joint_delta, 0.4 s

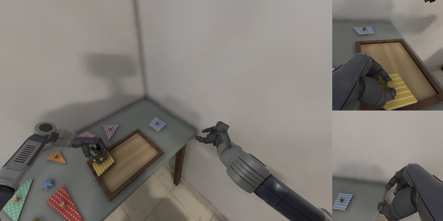R joints 68 49 -96 136 6 -80 118, 458 -141 932, 54 56 -63, 71 -70 -1, 17, tips 15 24 124, 15 69 125, 6 43 74, -10 40 66, -22 39 60. L joints 69 58 -77 66 111 -92 -36, 422 279 809, -50 -49 -72, -70 72 0, 4, tips 15 -32 124, 16 -57 125, 6 -44 72, -10 -40 64, -21 -39 58. Torso joints 491. Base. Head 0 41. Camera 117 1 1360, 75 0 -66, 0 -100 0

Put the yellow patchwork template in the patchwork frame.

R500500500500500500500499t500500500i500499500m500500500r500500500l500500500 L514475494516482530504497t500498500i500501500m500500500r500500500l500500500 B500500500 E500500
